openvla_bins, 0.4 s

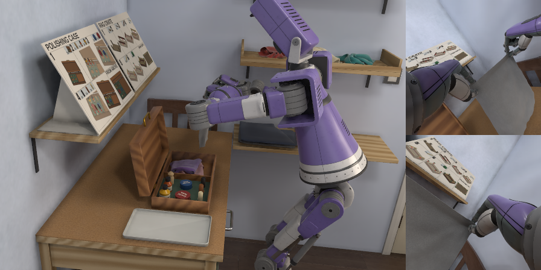R 46 -224 1969, -78 42 46, -53 -83 -15, 0, tips 15 40 123, 17 54 125, 6 45 63, -10 43 56. L 23 -144 1774, -47 56 68, 55 79 -28, 0, tips 15 -43 122, 22 -52 124, 6 -45 63, -10 -43 55. Base. Camera 826, 5 -92 -39

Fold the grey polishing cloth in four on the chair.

128 128 128 128 128 128 0 128 128 128 128 128 128 128 128 128 128 128 128 128 128 128 128 128 128 0 128 128 128 128 128 128 128 128 128 128 128 128 128 128 128
